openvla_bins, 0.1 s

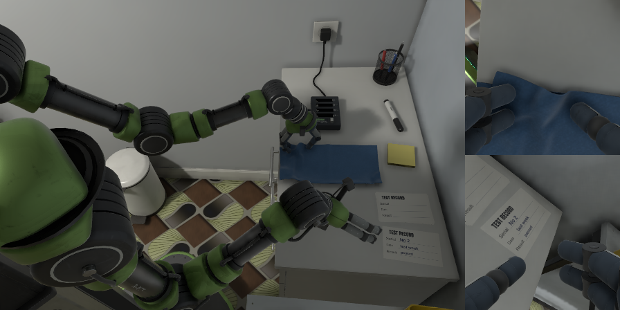R 316 172 817, 86 42 30, 20 26 -94, 27, tips 0 -23 145, 12 21 146, -12 21 147. L 210 -28 1112, 9 58 81, 100 -5 -8, 45, tips 0 32 145, 12 -31 147, -12 -31 147. Camera 1480, -11 -58 -81

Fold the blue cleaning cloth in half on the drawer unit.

128 128 128 128 128 128 54 128 128 128 128 128 128 128 128 128 128 128 128 128 128 128 92 128 128 128 128 128 128 128 128 128
